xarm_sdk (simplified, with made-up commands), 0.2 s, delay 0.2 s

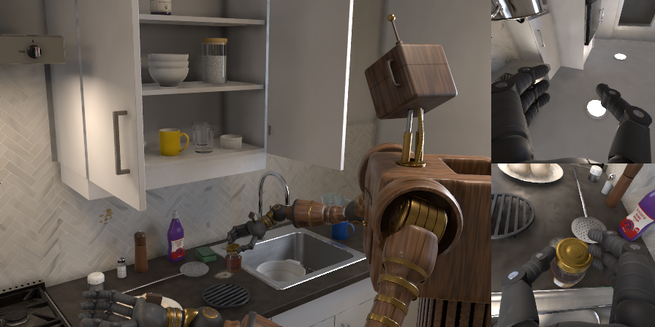R 619 -506 114, 73 51 -46, 66 -70 27, 45, tips 0 -34 145, 23 29 147, 0 29 147, -23 34 147. L 729 579 414, 88 40 26, -44 89 13, 66, tips 0 42 145, 23 -41 146, 0 -41 146, -23 -41 146. Camera 320 1378 918, 13 -96 -23, -99 -14 1
right.set_servo_cartesian([619.4, -505.6, 113.7, 149.5, -57.3, 69.8])
right.set_gripper_position(303)
right.move_thumb(0.0, -34.0, 145.5)
right.move_index(23.0, 28.6, 146.8)
right.move_middle(0.0, 28.6, 146.8)
right.move_ring(-23.0, 33.8, 147.0)
left.set_servo_cartesian([729.0, 579.5, 414.2, 26.6, 73.0, 51.9])
left.set_gripper_position(447)
left.move_thumb(0.0, 42.5, 144.8)
left.move_index(23.0, -41.5, 146.5)
left.move_middle(0.0, -41.5, 146.5)
left.move_ring(-23.0, -41.5, 146.5)

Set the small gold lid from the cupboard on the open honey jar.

right.set_servo_cartesian([620.1, -505.5, 109.4, 150.3, -57.1, 69.1])
right.set_gripper_position(283)
right.move_thumb(0.0, -31.4, 145.1)
right.move_index(23.0, 28.7, 146.7)
right.move_middle(0.0, 28.7, 146.7)
right.move_ring(-23.0, 28.3, 146.4)
left.set_servo_cartesian([730.2, 579.0, 413.7, 26.8, 73.1, 52.1])
left.set_gripper_position(450)
left.move_thumb(0.0, 42.9, 144.8)
left.move_index(23.0, -42.1, 146.5)
left.move_middle(0.0, -42.1, 146.5)
left.move_ring(-23.0, -42.1, 146.5)
